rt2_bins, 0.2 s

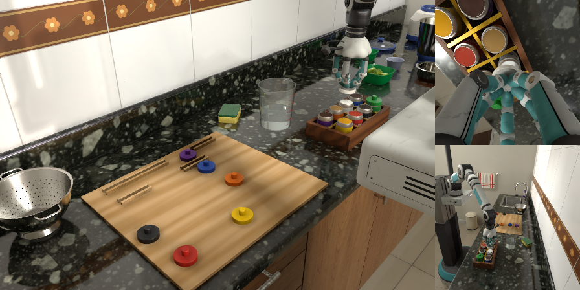R 525 -454 993, 0 1 -100, 17 -98 -1, 9, tips 0 -13 146, 12 -4 146, 7 10 147, -7 10 146, -13 -4 146. Base. Camera -30 664 1463, 63 -60 -50, -70 -71 -3

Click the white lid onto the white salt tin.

0 130 122 126 128 128 128 255 128 129 127 127 128 127 128 128 127 128 127 127 129 128 128 128 128 128
